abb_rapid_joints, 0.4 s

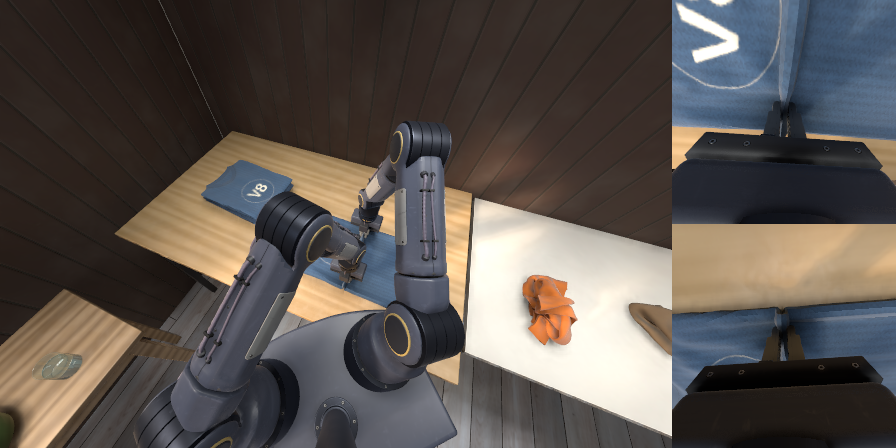R joints 6 53 -16 98 -15 25 40, 464 -301 16, 1 0 -100, -67 -75 -1, 9. L joints -58 76 -9 91 -7 29 19, 312 -167 16, 0 0 -100, -67 -74 0, 9. Torso joints 587. Base. Head -20 55. Camera 40 -26 790, 54 -19 -82, -34 -94 0
T_ROB_R: MoveAbsJ [5.7,52.6,-16.3,98.4,-14.9,25.1,39.8], vmax, fine, tool0;
T_ROB_R: g_MoveTo 9.0;
T_ROB_L: MoveAbsJ [-58.0,75.8,-8.6,91.3,-6.7,29.4,19.1], vmax, fine, tool0;
T_ROB_L: g_MoveTo 8.9;
Set_torso [587.4];
Set_base [0.0,0.0,0.0];
Set_head [-19.9,54.9];

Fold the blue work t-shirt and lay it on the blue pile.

T_ROB_R: MoveAbsJ [5.4,51.6,-16.3,98.7,-14.9,25.9,39.7], vmax, fine, tool0;
T_ROB_R: g_MoveTo 8.4;
T_ROB_L: MoveAbsJ [-58.1,74.9,-8.5,91.8,-6.6,29.9,19.0], vmax, fine, tool0;
T_ROB_L: g_MoveTo 8.1;
